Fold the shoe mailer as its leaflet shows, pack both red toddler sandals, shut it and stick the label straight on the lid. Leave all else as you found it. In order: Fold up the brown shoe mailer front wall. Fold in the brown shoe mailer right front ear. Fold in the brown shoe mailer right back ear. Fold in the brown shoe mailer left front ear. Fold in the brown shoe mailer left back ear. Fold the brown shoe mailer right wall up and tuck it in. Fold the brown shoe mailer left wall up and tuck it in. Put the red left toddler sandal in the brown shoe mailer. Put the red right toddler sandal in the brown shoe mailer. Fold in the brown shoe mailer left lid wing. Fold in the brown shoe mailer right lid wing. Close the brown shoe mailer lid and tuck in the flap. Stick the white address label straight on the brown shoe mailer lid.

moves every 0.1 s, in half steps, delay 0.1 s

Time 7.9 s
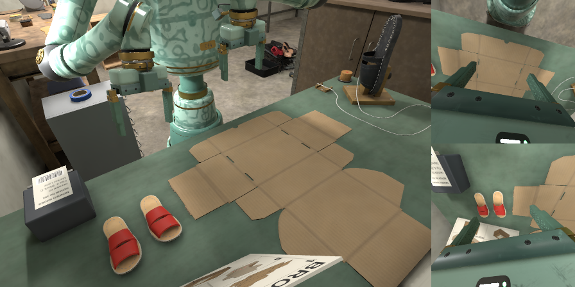C539 R458581365499595469568523570110e397557407 L516573417500600500583500556110e571531461

R542490469457468507500
R548482469455466507500
R554472472451462508500e519524530
R557462476446460514500e518524532
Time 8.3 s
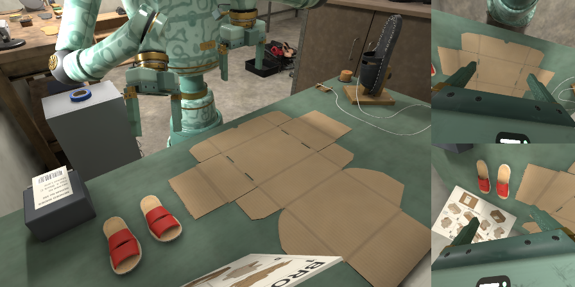C539 R468579358506581442549548573110e401561411 L516573417500600500583500556110e571531461

R561452481441456519500e515520530
R562442483437454525500e509516527
R562432489432452532500e506512521
R561426495427450542500e498506514
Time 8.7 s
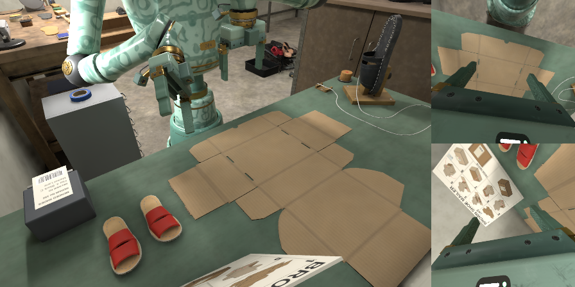C539 R481569353520552417518582555110e405565417 L516573417500600500583500556110e571531461

R560424501422450551500e491500505
R560422507417452559500e484492496
R559426513414454562500e478486485
R556434521412456564500e473478477
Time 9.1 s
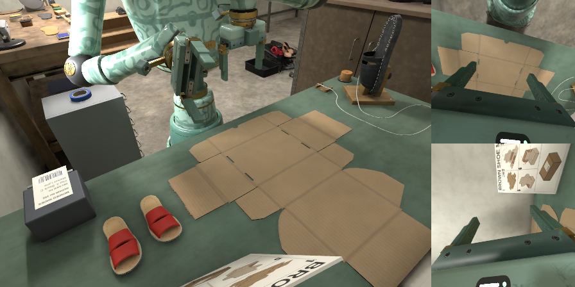C539 R494552353541511409472596499110e403566418 L516573417500600500583500556110e571531461

R553444528410456566500e467472472
R550456536408456564500e464466468
R543472545408456562500e462462465
R534488552410456560500e462460465
